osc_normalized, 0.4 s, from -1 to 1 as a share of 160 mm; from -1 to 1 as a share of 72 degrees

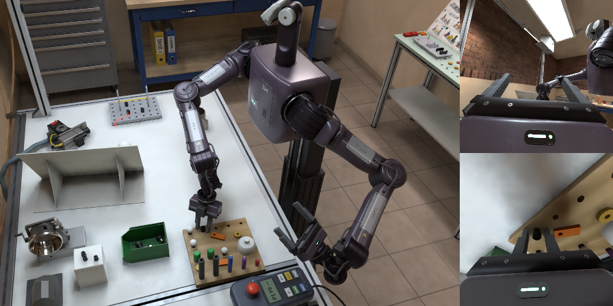R 417 167 36, 18 18 -97, -70 71 1, 32. L 251 445 318, 45 -69 57, -84 -55 0, 110. Base. Camera 763 1129 1282, -32 -69 -65, -92 39 3

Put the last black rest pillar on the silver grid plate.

[-0.001, 0.005, 0.004, 0.000, 0.000, 0.000, 0.82, 0.000, 0.000, 0.000, 0.000, 0.000, 0.000, -1.00, 0.000, 0.000, 0.000]
